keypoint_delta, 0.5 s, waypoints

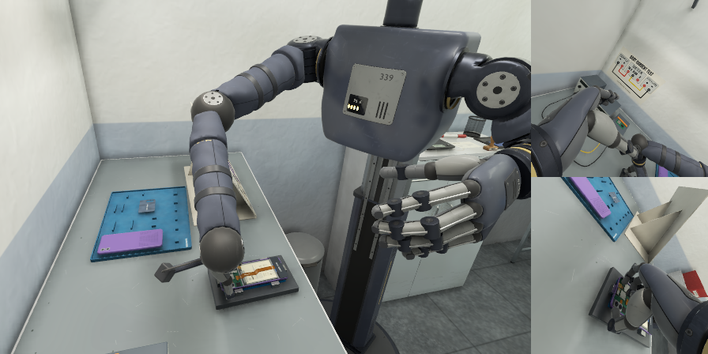R -62 527 525, 20 97 12, -31 -5 95, 32, tips 16 14 108, 16 79 108, 6 43 75, -10 40 66, -21 39 60. L 150 171 318, -88 32 35, 37 1 93, 96, tips 15 12 123, 21 -106 124, 4 -106 125, -13 -107 122, -28 -104 102. Base. Camera 555, 2 45 89, 100 -5 0

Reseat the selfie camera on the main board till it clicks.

R498502507503497490505503482t499502500i500500500m500500500r500500499l500500499 L500500501 B500500500
